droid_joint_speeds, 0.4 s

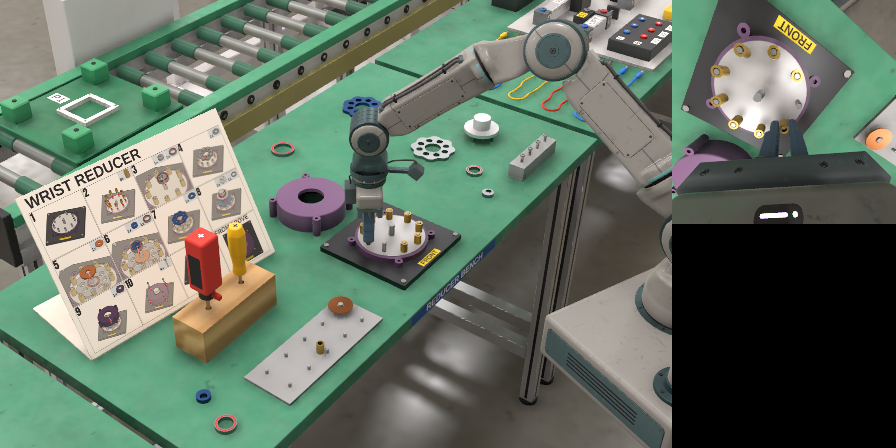R joints -17 48 31 86 -28 55 -4, 529 348 54, 0 0 -100, -87 50 0, 13. Torso joints 532. Base. Camera -708 1140 1152, 70 -41 -59, -51 -86 0

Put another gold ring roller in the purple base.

[-0.01, 0.02, -0.01, -0.01, -0.01, -0.01, 0.01, 0.79, 0.000, 0.000, 0.000, 0.000]
